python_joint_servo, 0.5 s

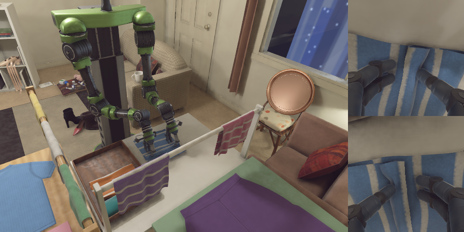R joints -25 8 99 -23 -67 -149, 566 -46 24, 10 0 -99, -99 9 -10, 29, tips 0 -24 146, 12 22 147, -12 22 147. L joints -15 6 102 -14 -63 -162, 579 115 23, 11 0 -99, 99 3 11, 29, tips 0 24 145, 12 -23 147, -12 -23 146. Torso joints 551. Base. Camera 1385 -536 1004, -63 50 -59, 60 80 5
right.servo_j([-0.435, 0.147, 1.726, -0.394, -1.167, -2.593])
right.gripper.move(0.029)
right.move_thumb(0.000, -0.024, 0.146)
right.move_index(0.012, 0.022, 0.147)
right.move_middle(-0.012, 0.022, 0.147)
left.servo_j([-0.264, 0.109, 1.772, -0.238, -1.105, -2.823])
left.gripper.move(0.029)
left.move_thumb(0.000, 0.024, 0.145)
left.move_index(0.012, -0.023, 0.147)
left.move_middle(-0.012, -0.023, 0.146)
torso.move(0.551)
base.move(0.000, 0.000, 0.000)

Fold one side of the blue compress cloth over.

right.servo_j([-0.464, 0.087, 1.824, -0.359, -1.298, -2.600])
right.gripper.move(0.030)
right.move_thumb(0.000, -0.023, 0.146)
right.move_index(0.012, 0.023, 0.147)
right.move_middle(-0.012, 0.023, 0.147)
left.servo_j([-0.278, 0.050, 1.868, -0.212, -1.246, -2.833])
left.gripper.move(0.030)
left.move_index(0.012, -0.023, 0.146)
